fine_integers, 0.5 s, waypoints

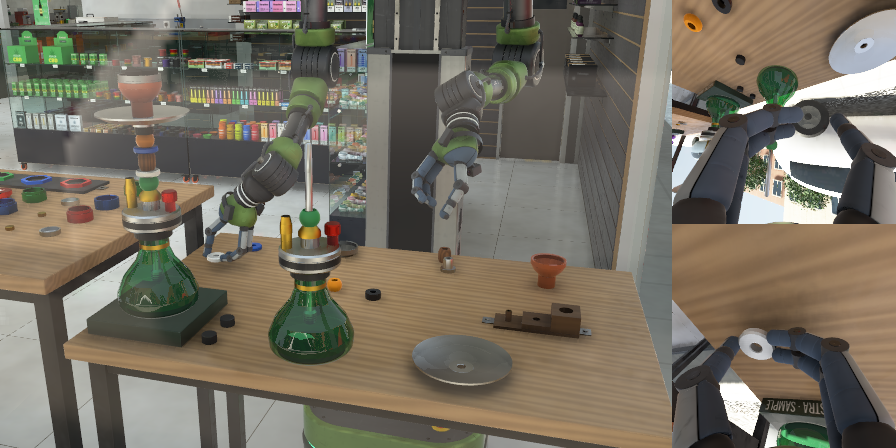R 340 -335 723, 11 -22 -97, 19 96 -19, 34, tips 0 -58 147, 12 -8 133, -12 -6 135. L 473 122 931, 49 -41 -77, 64 77 0, 37, tips 0 62 146, 12 9 131, -12 6 136. Base. Camera 1652 321 1277, -91 -28 -31, -29 96 0
34026,-33530,72283,2735,29866,-3121,3380,0,-5805,14700,1152,-807,13306,-1151,-621,13514,47254,12218,93073,8336,23238,-3042,3711,0,6169,14563,1151,940,13129,-1152,557,13618,0,0,0

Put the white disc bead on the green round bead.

34021,-33567,72496,2661,29919,-3219,1824,0,-5505,14800,1152,-882,13301,-1152,-828,13456,47261,12220,93061,8335,23236,-3042,3672,0,6195,14557,1152,965,13108,-1151,513,13659,25,27,0
